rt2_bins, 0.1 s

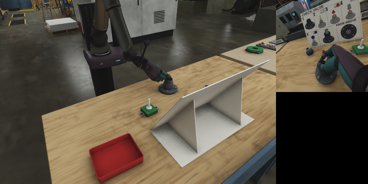R 543 245 950, 11 81 -58, 99 -14 0, 0, tips 15 36 124, 16 57 125, 7 44 66, -9 40 58, -21 40 53. Base. Camera 1182 -214 1374, -76 33 -56, 42 91 -4

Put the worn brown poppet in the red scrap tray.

0 128 128 129 128 128 128 255 128 128 128 128 128 128 128 128 128 127 129 128 128 128 128 128 128 128
